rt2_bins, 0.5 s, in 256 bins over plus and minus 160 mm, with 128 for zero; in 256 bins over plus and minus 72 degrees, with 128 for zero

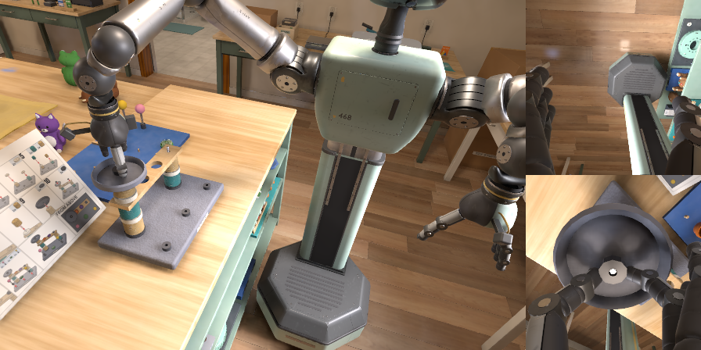R 488 -541 1102, -1 1 -100, -66 -75 0, 21, tips 0 -20 144, 23 81 144, 0 18 146, -23 84 143. L 415 252 1092, 0 0 -100, 0 -100 0, 126, tips 0 76 145, 23 -74 147, 0 -74 147, -23 -74 147. Base. Camera 980 -34 1611, -75 -22 -63, -33 94 7

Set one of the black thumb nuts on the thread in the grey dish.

0 128 128 128 127 128 28 242 128 128 128 128 128 128 128 128 128 128 128 128 128 128 128 128 128 128 0 128 128 128 128 128 128 128 128 128 128 128 128 128 128 128
